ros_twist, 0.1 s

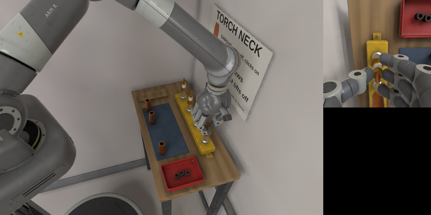R 578 -210 1002, -1 0 -100, -84 55 0, 11, tips 0 -17 175, 30 11 176, 0 17 178, -30 12 176. Base. Camera 126 -442 1611, 47 50 -73, 71 -71 -3

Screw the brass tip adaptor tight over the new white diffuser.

twist: {linear: {x: 0.001, y: 0.001, z: 0.005}, angular: {x: 0.00, y: 0.00, z: 0.08}}
gripper: {position: 0.000}
thumb: {thumb_x: 0.000, thumb_y: -0.030, thumb_z: 0.007}
index: {index_x: 0.000, index_y: 0.000, index_z: 0.000}
middle: {middle_x: 0.000, middle_y: 0.045, middle_z: 0.014}
ring: {ring_x: 0.000, ring_y: 0.000, ring_z: 0.000}
cmd_vel: {linear: {x: 0.000, y: 0.000}, angular: {z: 0.00}}
